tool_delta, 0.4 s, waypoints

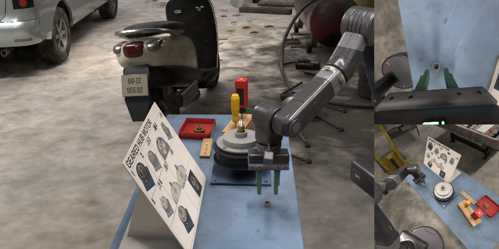R 197 750 1310, -1 100 0, -100 -1 6, 36. Base. Camera 806, -2 38 92, 100 4 0

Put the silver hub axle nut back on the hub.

R498501542500500479500 B500500500
